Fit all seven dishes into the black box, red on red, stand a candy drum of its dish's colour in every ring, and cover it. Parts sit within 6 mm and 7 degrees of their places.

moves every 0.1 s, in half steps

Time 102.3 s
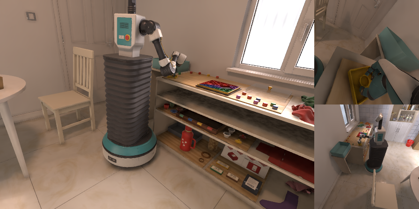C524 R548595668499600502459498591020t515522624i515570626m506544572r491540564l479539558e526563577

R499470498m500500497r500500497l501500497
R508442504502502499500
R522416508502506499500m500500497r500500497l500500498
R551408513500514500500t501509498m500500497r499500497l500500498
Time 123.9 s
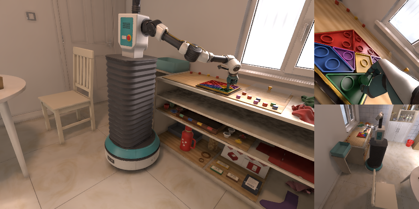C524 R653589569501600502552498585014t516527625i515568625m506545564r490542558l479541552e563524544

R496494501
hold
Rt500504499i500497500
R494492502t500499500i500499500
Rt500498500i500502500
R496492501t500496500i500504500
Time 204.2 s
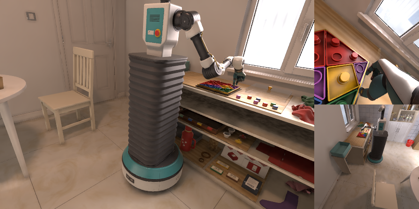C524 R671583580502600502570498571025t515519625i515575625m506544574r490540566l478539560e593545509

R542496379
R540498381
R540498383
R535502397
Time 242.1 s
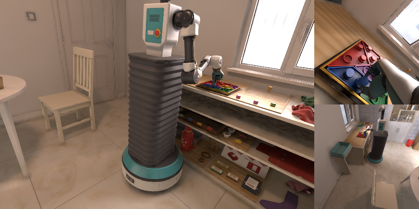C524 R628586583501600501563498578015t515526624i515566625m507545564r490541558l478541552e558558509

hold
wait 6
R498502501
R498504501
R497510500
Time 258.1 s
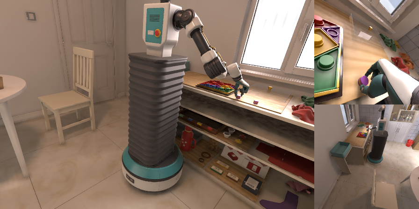C524 R663593539502600500599498517014t515526625i515568626m506543574r490540566l479539559e582535476

Rm500500497r500500497
R498486501t501510498i501491498m500500497l501500497
R498466501t501509498m500500497r500500497
R493446516500494500500m500500497r500500497l501501497
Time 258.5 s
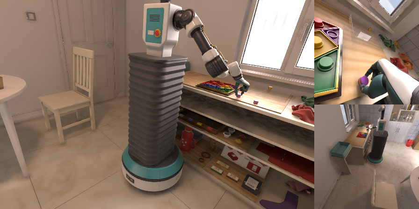C524 R662591539502600500599498517014t515527625i515567626m506544571r491540563l479539556e584533474

R481434543500484500500
R467444578498472501500m500500497r500500497l500500498
R454464609498460501500m500500497l500500498
R445484626500452500500
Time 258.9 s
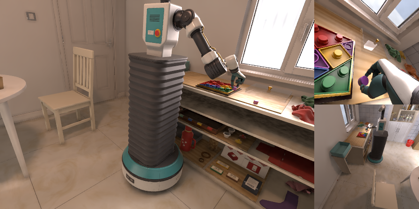C524 R657581552502600500595498533014t515527625i515567626m506544567r491540559l479540554e584537479

R443494633500448500500m500501498r499501499l500501499
R443498633500448500500
R443498633500448500500
R448502621500452500500m500500499r500501499l500501499
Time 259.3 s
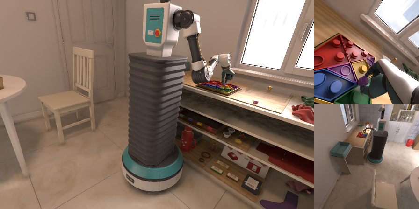C524 R646581577502600501578498562014t515527625i515567626m506545565r490541558l479541553e574553505

R456506602500460500500
R468514572500470500500
R480520542500482500500
R489520519
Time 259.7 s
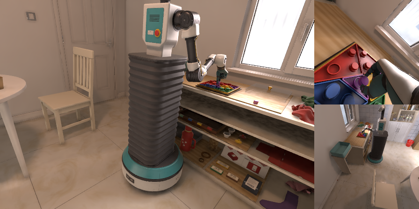C524 R640584593501600501563499578014t515527625i515567626m506544564r490542557l478541552e569557521

R495514507
R498504501
hold
hold
R497498500
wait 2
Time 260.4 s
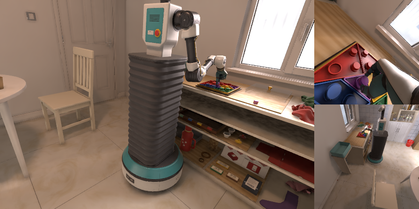C524 R639586593501600501563498578014t515527625i515567626m506544564r490542557l478541552e567558522

R497498500
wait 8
R497498500
R497502497
R497506497
R497510500
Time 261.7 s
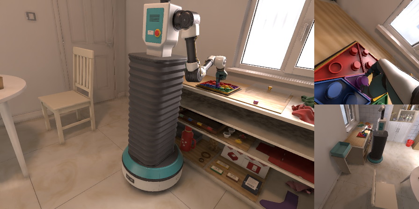C524 R639586593501600501563498578014t515527625i515567626m506544564r490542557l478541552e567558521

R498512501
R498510501
R498506501
R498502501
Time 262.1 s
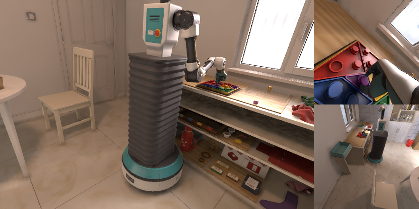C524 R639589593501600501563498578014t515527625i515567626m506544564r490542557l478541552e566558521

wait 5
R498496501
hold
hold
R498496501t500504499i501495499
R498494501t500499500i500499500
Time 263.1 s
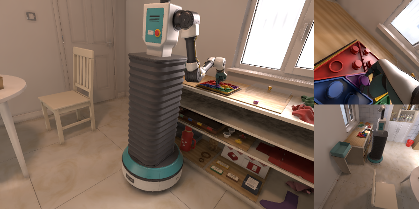C524 R639589593501600501563498578015t515526625i515567626m506544564r490542557l478541552e566558521

Rt500498500i500502500
R498492501t500496500i500505500
R498482501t500493500i500508500m500500502r500500502l500499502
R500470497502496499500t500495500i500506500m500499506r500498503l501498503
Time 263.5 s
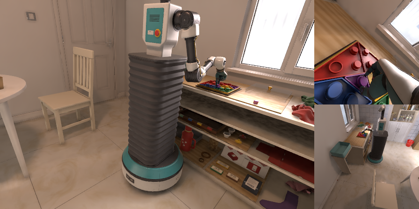C524 R639588593501600501563498578022t515522625i515572626m506544565r490541558l478541552e567558521

R514466473500482500500i500502500m500500506r500499506l501497503
R532474444500466500500m500500506l500499505
R547482418500456500500m500500504l500500504
R553492406501452502500r500500502
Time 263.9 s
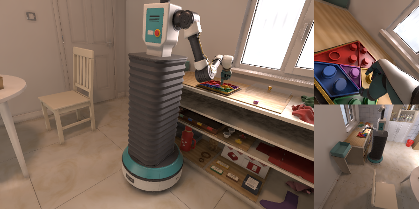C524 R645583584502600501547498588025t515519625i515575626m506544572r490540564l478539558e580551505

R558494397501454502500m500500502r500500502l500500502
R562496389501460502500r500500502
R567496382500468500500
R570496380500478500500
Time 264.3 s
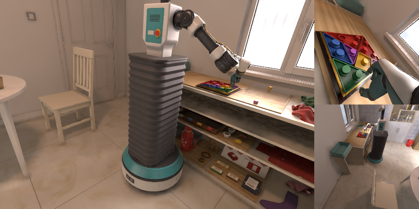C524 R658583560501600502519498598025t515519625i515575626m507544574r490540566l478539560e598527481

R573494377
R572494378500502500500
R569496378500514500500
R569498378500524500500
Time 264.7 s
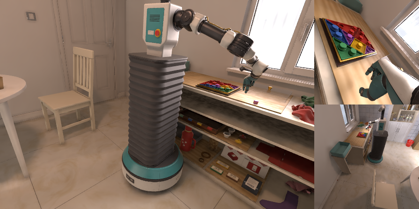C524 R673583536501600502522498598025t515519625i515575626m507544574r490540566l478539560e607504472

R563498387500532500500
R554502405500534500500
R537508431500530500500
R522514457498520501500
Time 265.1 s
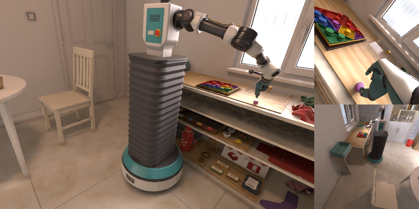C524 R683585519501600502542497591025t515519625i515575626m507544574r490540566l478539560e609497471

R508514478498512501500
R501510492
R497504500500502500500
hold
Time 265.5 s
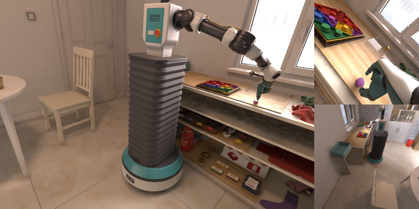C524 R684587517501600502545498589025t515519625i515575626m507544574r490540566l478539560e608500471

hold
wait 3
R496494501
hold
hold
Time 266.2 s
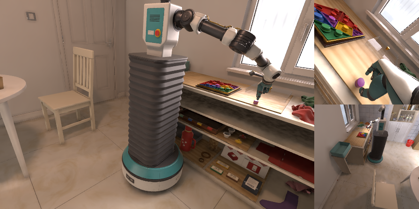C524 R684587517501600502545498589025t515519625i515575626m507544574r490540566l478539560e608500471

hold
R497508500
R497518500
R496526501
R497522503
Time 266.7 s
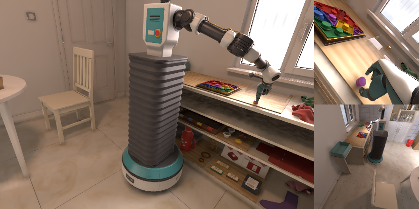C524 R684590517501600502545498589025t515519625i515575626m507544574r490540566l478539560e606505472

R497516503
R497508503
hold
hold
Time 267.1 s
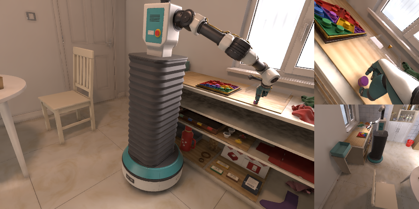C524 R684593517501600502545498589025t515519625i515575626m507544574r490540566l478539560e605509473

hold
Rt500506500i500493500
hold
Rt500505500i500493500
Rt500505500i500493500
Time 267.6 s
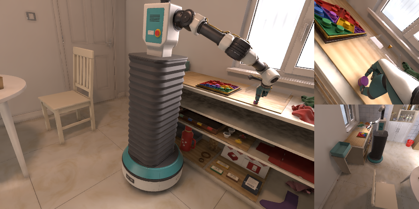C524 R684593517501600502545498589017t515524625i515568626m507544574r490540566l478539560e605509473

Rt500505500i500493500
Rt501503499i501495498
Rt501507498i502491497m500500497r500500498l501501498
Rt501508498r500500497
